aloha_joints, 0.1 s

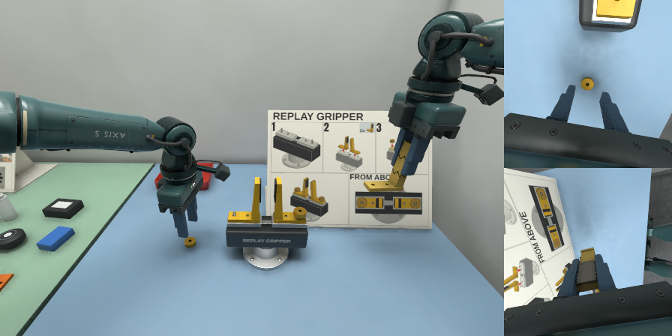R joints 127 41 -118 77 -63 94 -62, 520 -278 1006, 1 1 -100, -100 -5 -1, 23. L joints 115 24 -126 83 -63 70 126, 528 148 848, 0 1 -100, -98 18 0, 41. Torso joints 264. Base. Head 1 29. Camera 120 1 1218, 87 1 -49, 1 -100 0
[2.006, 0.417, -2.201, 1.441, -1.100, 1.226, 2.200, 0.37, 2.219, 0.708, -2.055, 1.343, -1.093, 1.641, -1.082, 0.21, 0.264, 0.000, 0.000, 0.000, 0.010, 0.508]

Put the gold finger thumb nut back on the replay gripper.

[2.003, 0.419, -2.201, 1.439, -1.104, 1.227, 2.200, 0.37, 2.220, 0.707, -2.055, 1.342, -1.092, 1.643, -1.082, 0.09, 0.263, 0.000, 0.000, 0.000, 0.010, 0.508]
